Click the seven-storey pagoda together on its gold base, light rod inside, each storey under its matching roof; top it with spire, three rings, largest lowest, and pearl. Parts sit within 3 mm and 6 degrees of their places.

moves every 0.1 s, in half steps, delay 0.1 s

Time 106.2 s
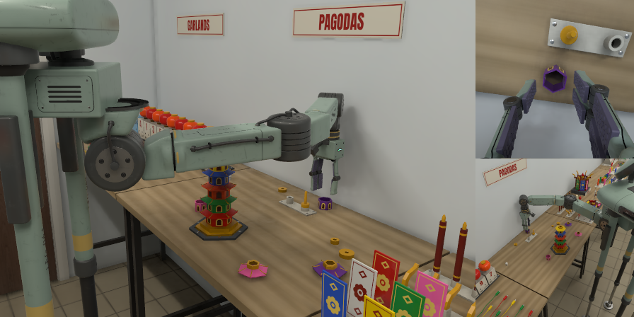C516 R564609568500600499432501574051e525553487

R500498500500500500500
R500500500
hold
hold
R502504499500504500500
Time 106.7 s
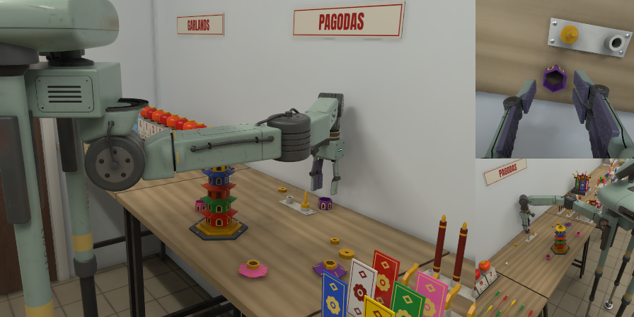C516 R564609568500600499432501574051e525553487

R503510501502508499500
R504518503502514499500
R504526503500518500500
R502534504500514500500
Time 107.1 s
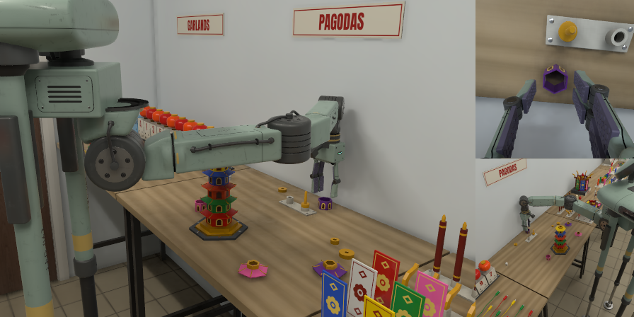C516 R564612568500600500440500580051e525555487

R501538502502508499500
R500532500
R500520500500502500500
R500510500
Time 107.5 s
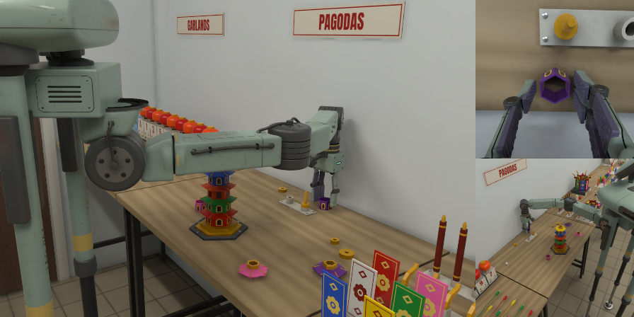C516 R565619568500600500443500582051e525557486

hold
hold
R500500500500500500460
R500500500500500500460
R500500500500500500460
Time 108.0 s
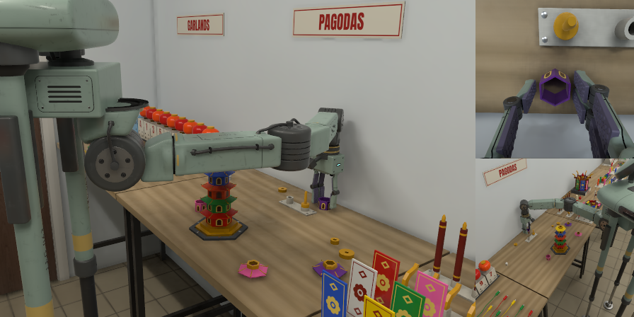C516 R565620568500600500443500582048e525558487

R500500500500500500460
R500500500500500500463
hold
hold
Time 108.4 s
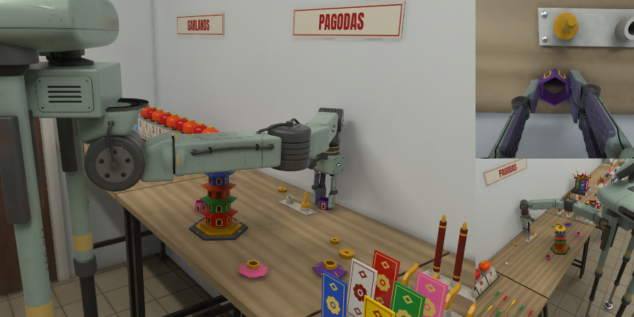C516 R565620568500600500443500582037e525558487

hold
hold
hold
R500488500
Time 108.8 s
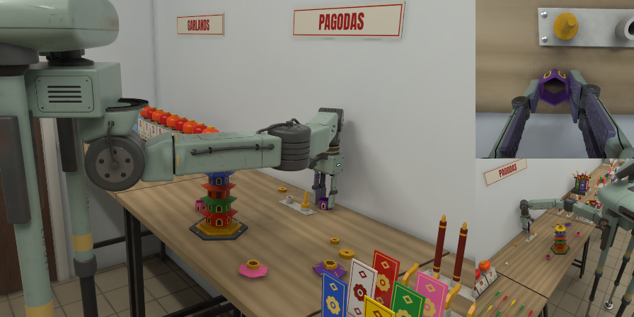C516 R565620568500600500443500582036e525558487

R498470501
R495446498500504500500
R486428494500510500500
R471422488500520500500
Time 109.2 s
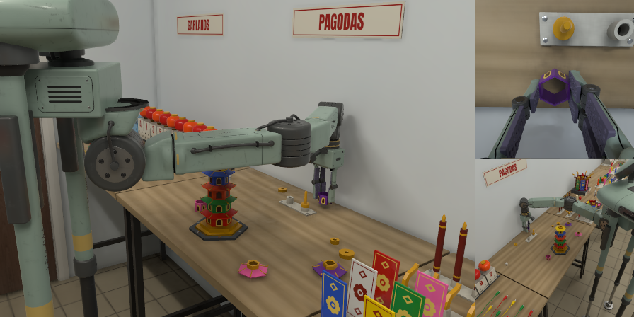C516 R564611568500600500445500584036e526553485

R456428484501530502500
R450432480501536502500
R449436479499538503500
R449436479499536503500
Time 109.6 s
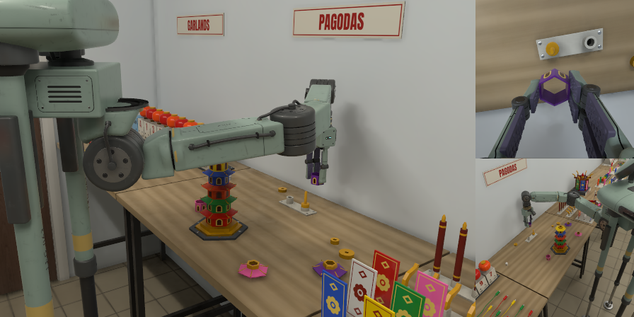C516 R556597565501600501462500593037e527547479

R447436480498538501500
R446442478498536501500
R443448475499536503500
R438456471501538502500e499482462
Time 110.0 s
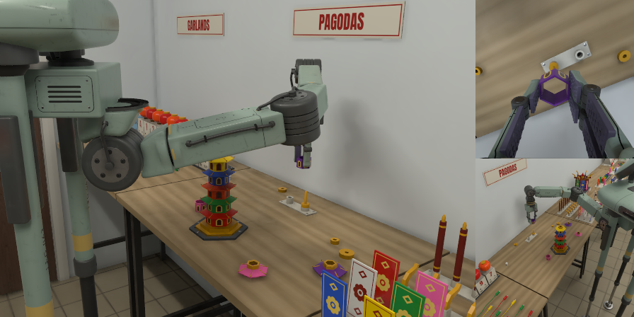C516 R544583560501600500490500599037e526539472

R434462466501538502500
R433468464499536503500
R430470464499536503500
R427472463498536501500
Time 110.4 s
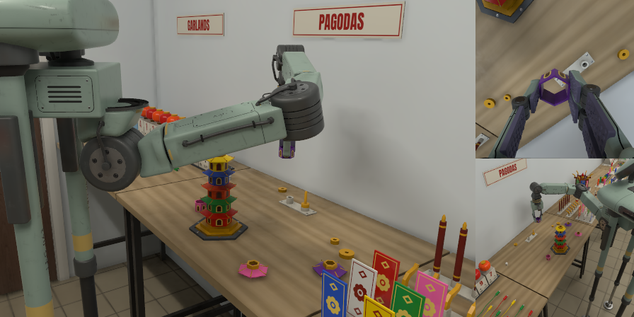C516 R530575552500600501517499598036e526534464

R430474464499536503500
R428472464501538502500
R427472463501538502500
R427472463499538503500
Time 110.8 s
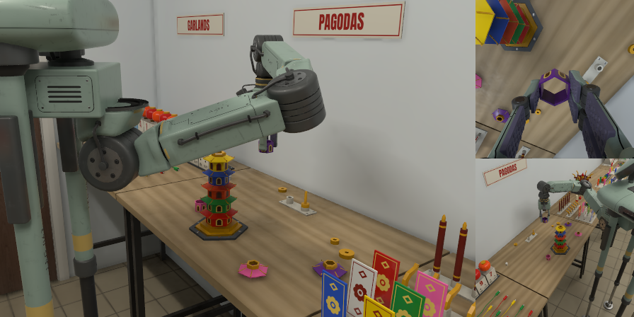C516 R515569544501600501544499590036e524528456

R430472464499536503500
R430476464499536503500
R430482464499536503500
R435492468499534503500e487480479
